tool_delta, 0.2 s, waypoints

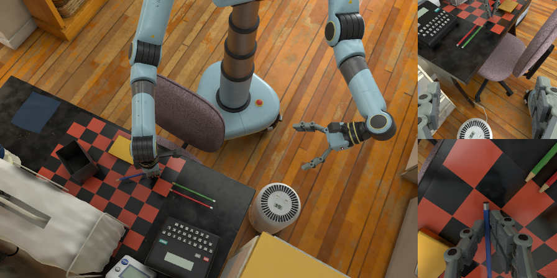R -194 1120 336, -4 100 1, 27 2 -96, 6. L 271 934 352, -82 57 -5, -7 0 100, 104. Camera 1153, 0 93 38, 100 0 0

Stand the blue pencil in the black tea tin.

R480487478507494479494 L500499500500500501500
